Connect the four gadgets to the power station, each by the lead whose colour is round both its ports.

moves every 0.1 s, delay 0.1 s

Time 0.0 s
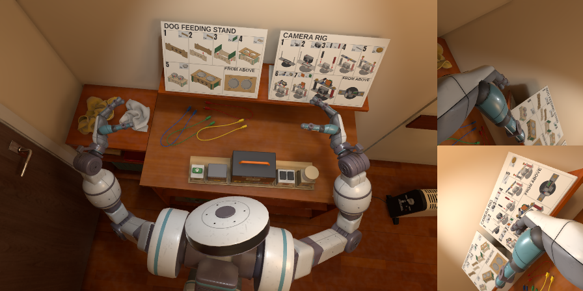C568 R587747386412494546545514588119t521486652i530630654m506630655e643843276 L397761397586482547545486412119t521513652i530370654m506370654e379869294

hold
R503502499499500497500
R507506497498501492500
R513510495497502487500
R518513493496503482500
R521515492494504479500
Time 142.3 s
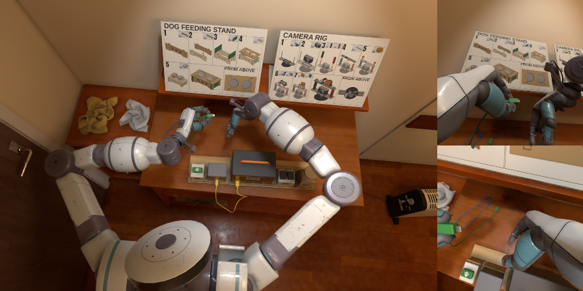C568 R509806394461576449506558581024t521527654i522589655m509554593e600738307 L483771400566561545520543412000t522454652i524426654m509444578e339777344

R487505484512474484500e489486506 L488446515488485496500e518462510
R487506482512475484500e492492505 L488446515488484495500e521464510
R487506482514477484500e496500504 L489448514489485494500e522467508
R487506482515478485500 L491452513491486494500e520469507
R488507482515478486500e496494501 L491457512492487495500e519472506
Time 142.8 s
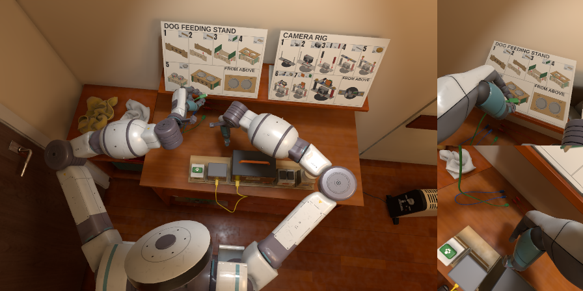C568 R504809386506592460482540590024t521527654i522589655m509554593e596735311 L476745408560564548546521414000t522454652i524426654m509444578e348759349

R488507481516478486500e500505502 L491460511493488495500e518475504
R489508480517479486500e503510501 L492466510494490495500e516479504
R488507482518481487500e502502500 L494468509495491495500
R482511486518482488500e493496506 L495474507495492496500
R472516492518482489500e483497516 L494477506496493497500
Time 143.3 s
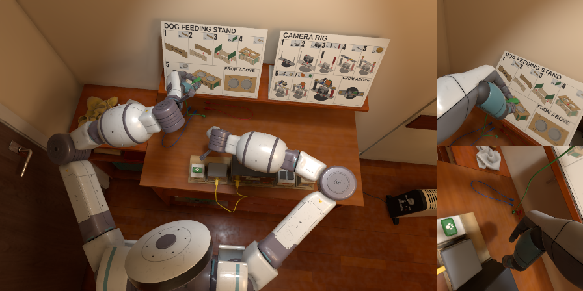C568 R500813378538593496457521588024t521527654i522589655m509554593e596736312 L472727413557565550562506422000t522454652i524426654m509444578e356747351

R461520504515485491500e471501529 L495481506498495497500
R453522515512489494500e460505538 L496487505498496498500
R449523522510491496500e454507540 L497492504499497499500
R449524522510492497500e452510538 L498494502499498499500
R450523522510493497500e451513536
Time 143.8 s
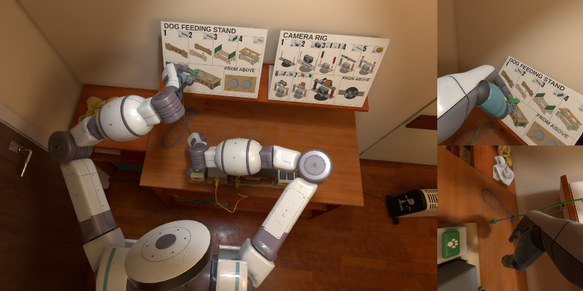C568 R479823385547584527440508579024t521527654i522589655m509554593e580736326 L470719415556565552568501426000t522454652i524426654m509444578e360741351

R451522521510493497500e452516533 L500498500
R458519519509494498500e458515526
R467515516507495498500e469511518
R482509510504497499500e481508510
Re495503503
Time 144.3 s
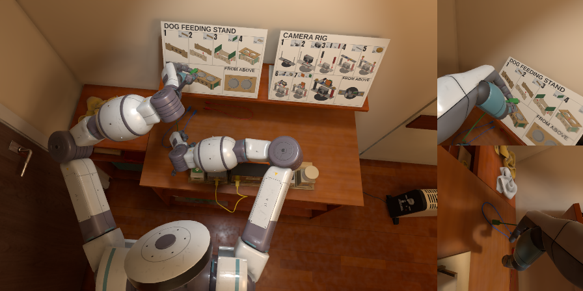C568 R458832395548577543432501574024t521527654i522589655m509554593e558742341 L470719415556565552568500427000t522454652i524426654m509444578e361741351

R500499501
hold
hold
hold
hold
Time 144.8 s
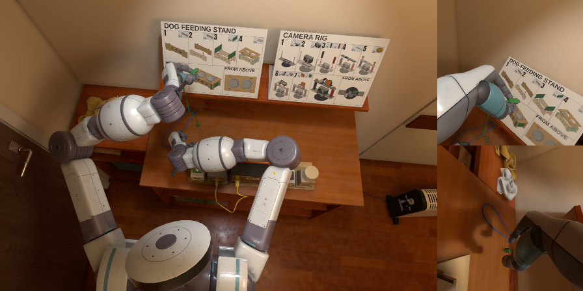C568 R458832395547577544432500573024t521527654i522589655m509554593e556743342 L470718415556564552568500427000t522454652i524426654m509444578e361741351

hold
L500500500
hold
hold
hold
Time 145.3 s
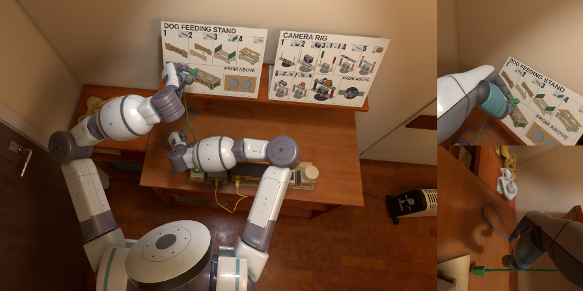C568 R458832395547577544432500573024t521527654i522589655m509554593e556743342 L470718415556564552568500427000t522454652i524426654m509444578e361741351

hold
hold
hold
hold
hold
